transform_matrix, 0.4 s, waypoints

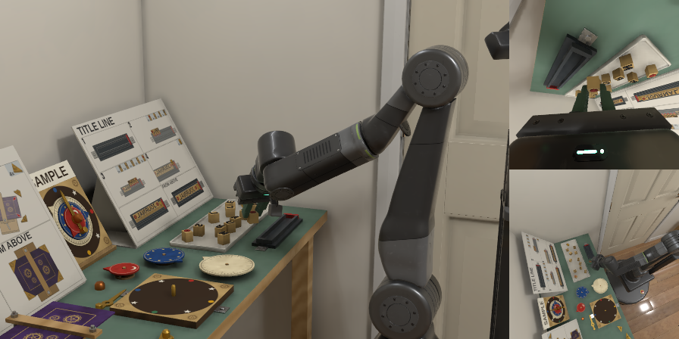R 418 -208 73, 38 -55 -74, 82 57 0, 21. Base. Camera -9 1354 584, 25 -94 -25, -97 -26 0
matrix: -0.427 0.819 0.384 0.418 0.606 0.574 -0.550 -0.208 -0.671 -0.002 -0.741 0.073; gripper: 0.021
base: 0.000 0.000 0.000

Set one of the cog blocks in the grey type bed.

matrix: -0.035 0.999 0.037 0.390 0.744 0.050 -0.667 -0.203 -0.668 0.004 -0.744 0.067; gripper: 0.001
